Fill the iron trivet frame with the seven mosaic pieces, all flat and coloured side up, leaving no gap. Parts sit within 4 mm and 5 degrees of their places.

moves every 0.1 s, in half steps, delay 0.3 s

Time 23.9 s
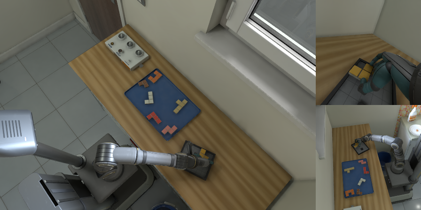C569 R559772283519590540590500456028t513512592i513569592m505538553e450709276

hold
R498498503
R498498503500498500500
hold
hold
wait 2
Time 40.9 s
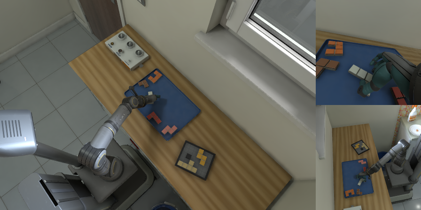C569 R490775368495590542599500511029t513511591i513568592m505536562e436707276

R501512503t501505499i501495499m500500499
R501514503t500503500i500497500m500500501
R502516501i500495499m500500499
Rt500499500i500499500m500500501
Rt500500499i500497500
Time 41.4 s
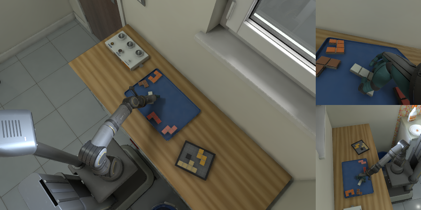C569 R489777369495590542599500512021t513516590i514563591m505536562e436707277

Rt501505499i501494499m500500498
Rt500499500i500500501m500501500
Rt500500501i499503501
Rt500498501m500500501
Rt501504500i501495500
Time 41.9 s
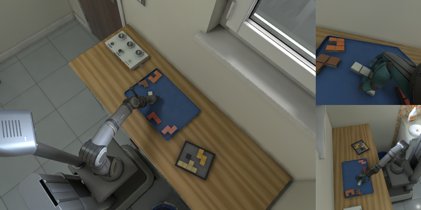C569 R490779369495590542599500512016t514519590i514558591m505537561e436707278

Rt501505500i501495500
Ri501495500
Rt500503500i500495500
Rt500502500i500495500
Rt500502500i500497500
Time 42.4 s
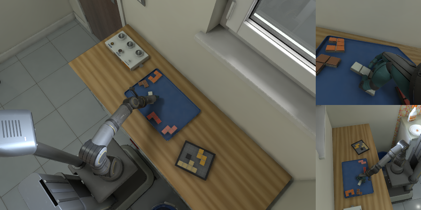C569 R490779369495590542599500512013t514521590i515557592m505537562e436707278

Rt500500499i501498498
Rt500505498i501494497m500500498
Rt501508496i502491495m500500497
Rt501510496i502490495
R502488501t501511496i502488495m500500497
R502466501500498500500m500500497
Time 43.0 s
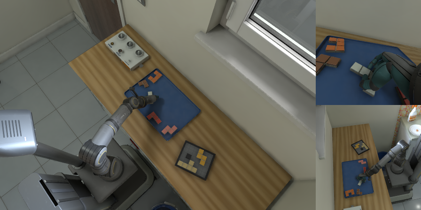C569 R490779369495590542599500512011t515522591i515555592m505537560e436707278

R521442501500490500500
R554428500500478500500t500511495m500500497
R589434496500470500500
R620456487500466500500
R636476473501464498500m500500498
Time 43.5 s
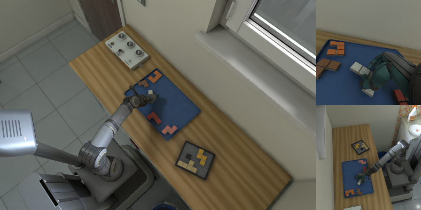C569 R492772369493591542599500517011t515522592i515554592m505537556e436707276

R643488458501464498500
R639492444504464498500
R631496430504464498500
R621498417504464498500m500501499
R609498405503464499500e576530525
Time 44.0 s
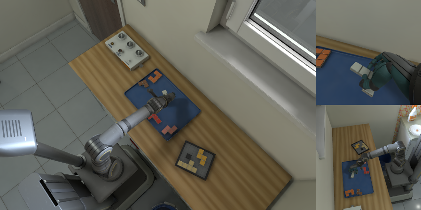C569 R518766363482591538592501540011t515522592i515554592m505537554e443709285

R599498394501464498500
R588498385501464498500
R576500375501464498500
R562500367500466500500
R545500361500466500500
